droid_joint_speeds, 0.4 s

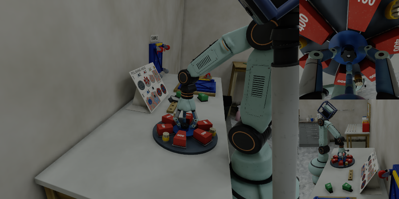R joints 29 -17 136 8 50 104, 234 -121 58, -1 0 -100, -74 -67 1, 51, tips 0 -32 147, 30 17 146, -30 17 147. Torso joints 87. Base. Camera 147 674 499, 31 -88 -36, -94 -33 0

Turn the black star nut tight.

[0.00, 0.01, -0.01, 0.01, 0.01, -2.03, 0.65, 0.000, 0.000, 0.000, 0.000, 0.000, 0.000, 0.002, -0.002, -0.001, 0.000, 0.000, 0.000, 0.000]
